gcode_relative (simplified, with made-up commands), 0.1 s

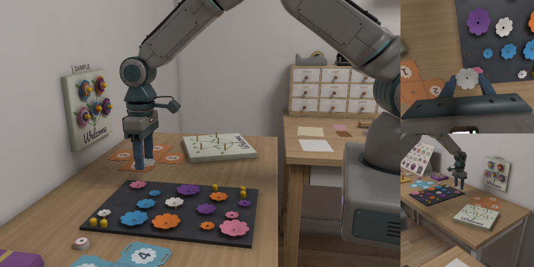R 638 127 870, 1 0 -100, -16 99 0, 52. Base. Camera 199 814 1175, 37 -89 -28, -93 -38 -2

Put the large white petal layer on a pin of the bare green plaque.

G91 G1 X-6.0 Y-22.3 Z1.5 A0.0 B0.0 C0.0 S51.8
